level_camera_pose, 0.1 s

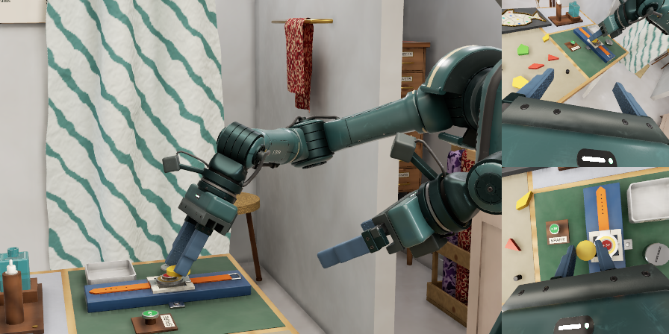R -116 367 1120, -48 85 -21, -39 1 92, 36. L 125 272 913, -71 48 52, 56 -8 83, 110. Base. Camera 433, 0 19 98, 100 1 0
R471592530452585479461501592036 L531568478429548552556492583110 B500500500

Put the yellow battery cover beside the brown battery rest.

R476593519455586475453500588026
